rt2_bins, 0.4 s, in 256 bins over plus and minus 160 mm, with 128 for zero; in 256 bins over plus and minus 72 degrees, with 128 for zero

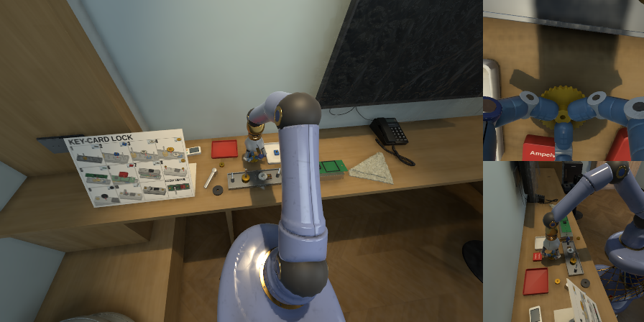R 570 12 24, 0 -1 -100, 39 92 -1, 11, tips 0 -14 132, 12 7 132, -11 7 132. Camera 16 142 701, 62 -8 -78, -12 -99 0

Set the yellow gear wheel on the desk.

0 130 128 115 128 128 128 255 128 128 128 128 128 128 128 128 128
